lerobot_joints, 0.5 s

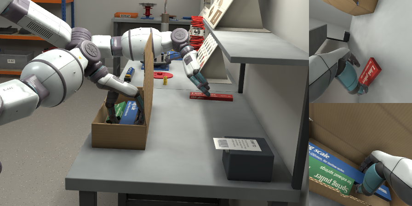R joints 75 37 -67 119 15 -87 70, 677 -52 767, 10 -1 -100, 99 -3 10, 49, tips 20 23 153, 30 93 154, 5 92 154. L joints 77 31 -21 57 81 -68 -115, 966 361 779, 64 -4 -77, 6 100 0, 49, tips 21 -10 153, 21 -105 155, 9 -54 93. Torso joints 390. Base. Camera 814 -1326 1221, -4 96 -29, 100 5 4
{"right_j1.pos": 75.5, "right_j2.pos": 36.9, "right_j3.pos": -66.5, "right_j4.pos": 119.4, "right_j5.pos": 15.4, "right_j6.pos": -87.3, "right_j7.pos": 70.5, "right_grip.pos": 41, "right_thumb_x.pos": 20.0, "right_thumb_y.pos": 22.6, "right_thumb_z.pos": 152.6, "right_index_x.pos": 29.9, "right_index_y.pos": 92.6, "right_index_z.pos": 154.5, "right_middle_x.pos": 5.5, "right_middle_y.pos": 91.9, "right_middle_z.pos": 153.9, "left_j1.pos": 77.4, "left_j2.pos": 31.2, "left_j3.pos": -20.9, "left_j4.pos": 56.5, "left_j5.pos": 80.6, "left_j6.pos": -68.3, "left_j7.pos": -114.6, "left_grip.pos": 41, "left_thumb_x.pos": 21.3, "left_thumb_y.pos": -10.3, "left_thumb_z.pos": 153.2, "left_index_x.pos": 21.5, "left_index_y.pos": -105.2, "left_index_z.pos": 154.9, "left_middle_x.pos": 8.5, "left_middle_y.pos": -54.2, "left_middle_z.pos": 93.2, "t1.pos": 389.8, "forward.pos": 0.0, "left.pos": 0.0, "turn_left.pos": 0.0}

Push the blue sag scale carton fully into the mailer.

{"right_j1.pos": 76.5, "right_j2.pos": 36.6, "right_j3.pos": -65.4, "right_j4.pos": 121.6, "right_j5.pos": 16.2, "right_j6.pos": -89.9, "right_j7.pos": 69.8, "right_grip.pos": 47, "right_thumb_x.pos": 21.5, "right_thumb_y.pos": 21.7, "right_thumb_z.pos": 153.8, "right_index_x.pos": 29.9, "right_index_y.pos": 93.7, "right_index_z.pos": 154.8, "right_middle_x.pos": 6.2, "right_middle_y.pos": 95.1, "right_middle_z.pos": 155.0, "left_j1.pos": 77.4, "left_j2.pos": 31.2, "left_j3.pos": -20.9, "left_j4.pos": 56.6, "left_j5.pos": 80.6, "left_j6.pos": -68.2, "left_j7.pos": -114.6, "left_grip.pos": 42, "left_thumb_x.pos": 21.3, "left_thumb_y.pos": -10.0, "left_thumb_z.pos": 153.2, "left_index_x.pos": 21.8, "left_index_y.pos": -105.0, "left_index_z.pos": 154.9, "left_middle_x.pos": 8.5, "left_middle_y.pos": -54.3, "left_middle_z.pos": 92.6, "t1.pos": 389.8, "forward.pos": 0.1, "left.pos": 0.0, "turn_left.pos": 0.0}
